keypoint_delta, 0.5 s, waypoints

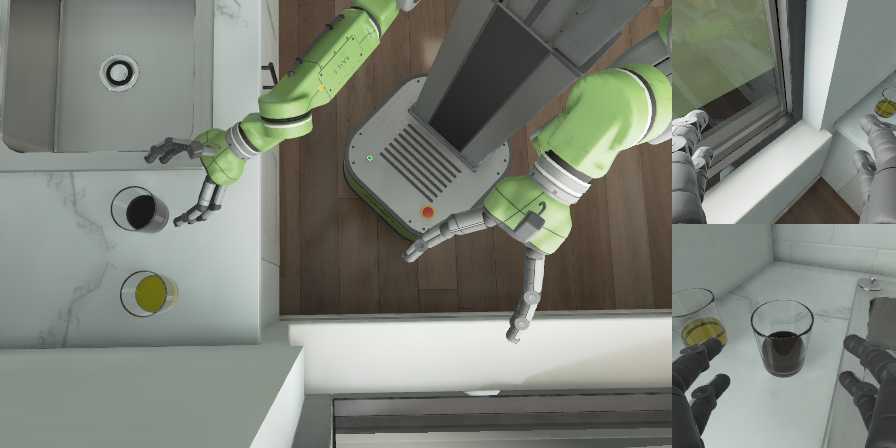R -279 920 177, -82 42 -39, -44 0 90, 105, tips 18 -61 147, 18 60 147, -18 60 147, -18 -60 147. L 159 645 5, -50 52 -69, -77 10 63, 126, tips 18 74 147, 18 -74 147, -18 -74 147, -18 74 147. Camera 1016, 1 99 12, 100 -1 0

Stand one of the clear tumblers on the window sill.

R444543474494500512506500485t500507500i500491500m500491500r500509500 L499500500501501499501499499
